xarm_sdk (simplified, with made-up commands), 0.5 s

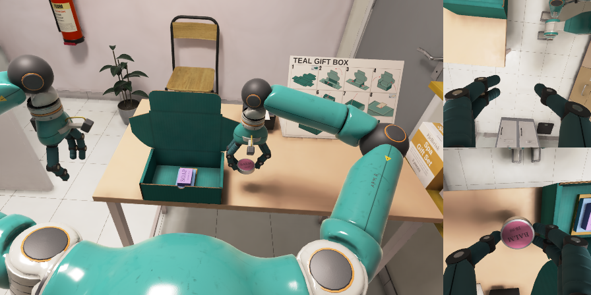R 476 -115 103, 2 1 -100, -2 100 1, 47, tips 0 -33 146, 12 32 146, -12 31 147. L 355 321 182, -1 0 -100, -100 -4 1, 54, tips 0 36 146, 12 -35 147, -12 -35 147. Base. Camera -104 -53 667, 75 2 -66, 5 -100 4
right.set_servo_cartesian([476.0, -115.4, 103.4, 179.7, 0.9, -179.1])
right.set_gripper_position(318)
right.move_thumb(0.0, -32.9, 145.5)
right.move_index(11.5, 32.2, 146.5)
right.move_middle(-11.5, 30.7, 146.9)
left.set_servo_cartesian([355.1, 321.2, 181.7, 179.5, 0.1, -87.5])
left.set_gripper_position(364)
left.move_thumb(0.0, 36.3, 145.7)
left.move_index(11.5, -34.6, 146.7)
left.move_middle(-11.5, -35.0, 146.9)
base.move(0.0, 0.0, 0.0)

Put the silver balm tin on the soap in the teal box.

right.set_servo_cartesian([465.0, 8.2, 121.1, 179.4, 1.0, -179.1])
right.set_gripper_position(217)
right.move_thumb(0.0, -28.9, 144.8)
right.move_index(11.5, 29.2, 145.9)
right.move_middle(-11.5, 27.6, 146.5)
left.set_servo_cartesian([355.0, 321.2, 181.7, 179.5, 0.0, -87.5])
left.set_gripper_position(362)
left.move_thumb(0.0, 36.4, 145.6)
left.move_index(11.5, -34.9, 146.7)
left.move_middle(-11.5, -35.2, 147.2)
